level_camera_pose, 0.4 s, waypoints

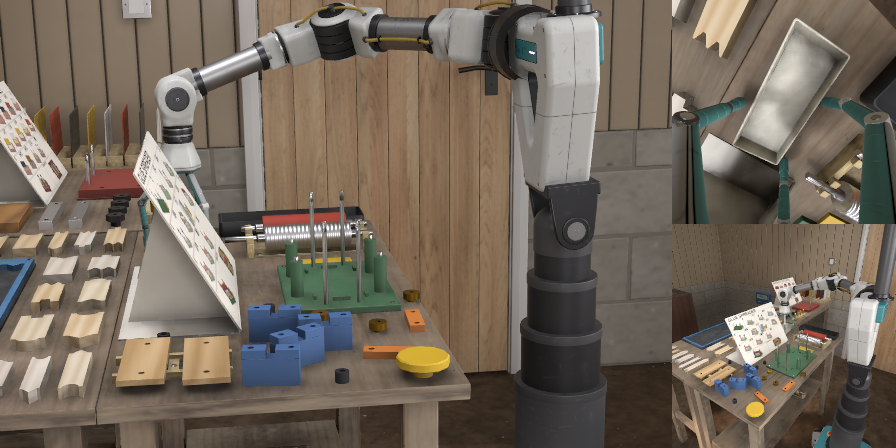R -321 564 2182, 0 100 0, 98 0 21, 127, tips 0 -70 199, 60 35 199, -60 35 199. Base. Camera 588, -1 24 97, 100 2 0
R420641795500600500598500521127t500500500i500500500m500500500 B500500500

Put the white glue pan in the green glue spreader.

R420641795500600500598500521099t500516500i487492500m513492500
